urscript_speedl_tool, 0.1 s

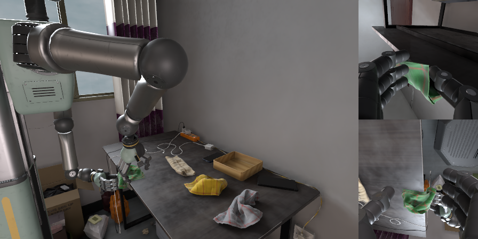R -191 391 737, -2 94 33, -83 17 -54, 71, tips 0 -45 145, 23 44 147, 0 44 146, -23 44 147. L -354 563 950, 91 0 -41, 41 0 91, 28, tips 0 24 145, 23 -22 147, 0 -22 146, -23 -22 147. Base. Camera 1255, -1 23 97, 100 4 0

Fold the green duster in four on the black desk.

speedl(in_tool([0.000, 0.000, 0.000, 0.00, 0.00, 0.00]), a=5) # right
rq_move(110) # right
set_thumb([0.000, 0.000, 0.000]) # right
set_index([0.000, 0.000, 0.000]) # right
set_middle([0.000, 0.000, 0.000]) # right
set_ring([0.000, 0.000, 0.000]) # right
speedl(in_tool([0.000, 0.000, 0.000, 0.00, 0.00, 0.00]), a=5) # left
rq_move(214) # left
set_thumb([0.000, -0.010, 0.000]) # left
set_index([0.000, 0.010, 0.000]) # left
set_middle([0.000, 0.010, 0.000]) # left
set_ring([0.000, 0.010, 0.000]) # left
set_base([0.000, 0.000, 0.00])
